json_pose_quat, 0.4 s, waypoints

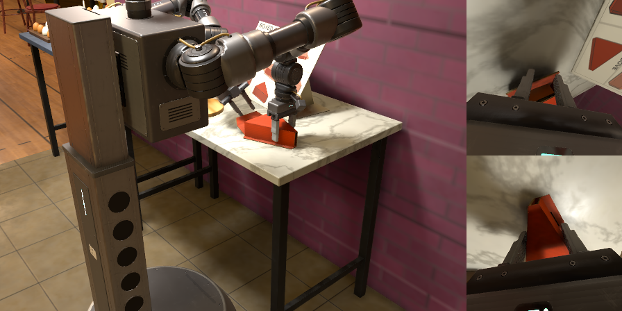R 459 -113 827, -1 3 -100, -100 -6 1, 61. L 457 74 851, 46 -29 -84, 83 -19 52, 37. Base. Camera -537 -1165 1497, 53 71 -46, 79 -61 -2
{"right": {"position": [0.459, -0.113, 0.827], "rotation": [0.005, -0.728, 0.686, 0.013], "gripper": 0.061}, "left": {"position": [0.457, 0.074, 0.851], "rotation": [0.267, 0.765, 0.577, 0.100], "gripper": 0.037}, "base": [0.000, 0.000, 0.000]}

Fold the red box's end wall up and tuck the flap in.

{"right": {"position": [0.459, -0.112, 0.825], "rotation": [0.009, -0.728, 0.685, 0.012], "gripper": 0.056}, "left": {"position": [0.457, 0.059, 0.855], "rotation": [0.246, 0.914, 0.314, 0.064], "gripper": 0.026}}
